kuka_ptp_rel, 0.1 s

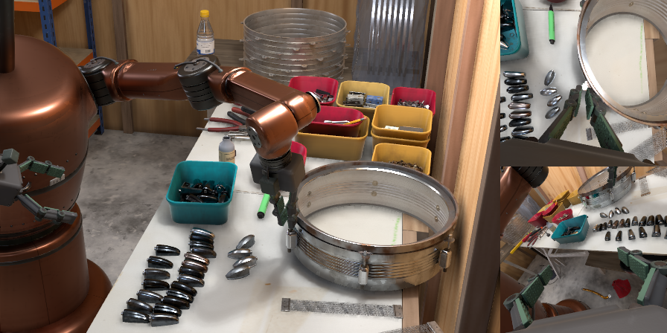R joints 60 57 -16 124 -79 64 -5, 534 -6 148, 8 87 -48, 95 -22 -23, 138. L joints 123 48 -95 27 -88 107 119, 836 360 119, -16 30 -94, 89 47 0, 11. Torso joints 66. Camera 1869 -444 941, -73 50 -47, 56 83 0

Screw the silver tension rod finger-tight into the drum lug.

L: PTP_REL {A1 0.32, A2 2.47, A3 0.28, A4 5.53, A5 -0.53, A6 -1.86, A7 -3.53}
L: GRIP(0.0)
